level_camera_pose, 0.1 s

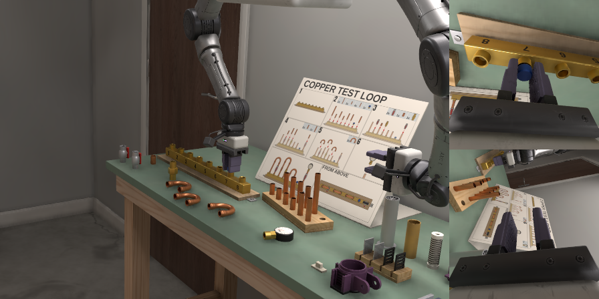R 354 353 1257, -57 1 82, 0 -100 1, 27. L 44 514 1702, 1 100 0, -57 0 82, 20. Base. Camera 586, 1 26 97, 100 -5 0
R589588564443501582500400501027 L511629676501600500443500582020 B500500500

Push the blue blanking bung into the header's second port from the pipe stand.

L511629676501600500443500582033
